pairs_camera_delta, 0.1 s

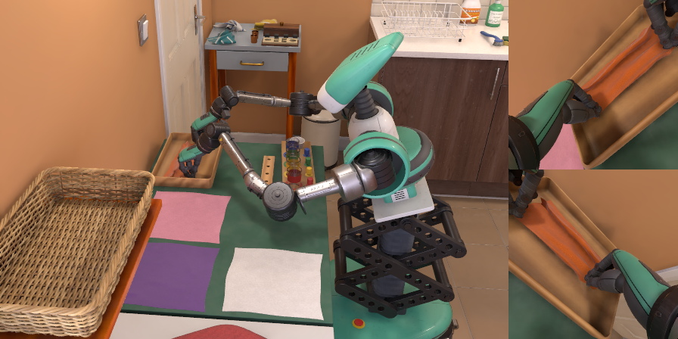R -196 -88 2039, -2 86 52, -99 4 -10, 0, tips 16 44 125, 24 49 125, 6 46 125, -10 43 56, -22 42 51. L -215 17 1865, -2 85 52, 96 16 -23, 0, tips 14 -44 125, 23 -47 125, 6 -50 125, -10 -43 56, -22 -42 51. Base. Camera 1782, 1 -86 -52

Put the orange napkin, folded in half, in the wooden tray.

R: position x=+1 y=+2 z=+1 rotation rx=+0.0 ry=+0.1 rz=-0.1 thumb thumb_x=+1 thumb_y=+14 thumb_z=-5 index index_x=-2 index_y=-7 index_z=-2 middle middle_x=+0 middle_y=-5 middle_z=-2 ring ring_x=+0 ring_y=+0 ring_z=+0 little little_x=+1 little_y=+0 little_z=+1 | L: position x=+1 y=+2 z=+1 rotation rx=-0.1 ry=+0.1 rz=-0.2 grip=+1 thumb thumb_x=+2 thumb_y=-15 thumb_z=-5 index index_x=-2 index_y=+6 index_z=-3 middle middle_x=+0 middle_y=+6 middle_z=-3 ring ring_x=+0 ring_y=+0 ring_z=+0 little little_x=+1 little_y=+0 little_z=+0 | base forward=+0 left=+0 turn_left=+0.0
